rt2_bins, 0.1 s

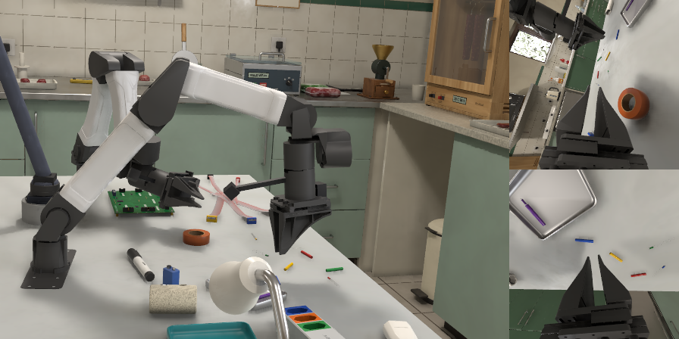R 479 -332 860, 9 -5 -99, -29 95 -8, 14. L 332 -136 889, 82 -55 -16, -25 -10 -96, 15. Camera 262 -1534 1277, 13 97 -22, 99 -12 6

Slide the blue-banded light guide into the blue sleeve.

0 134 144 127 129 122 114 206 128 128 128 128 128 128 204
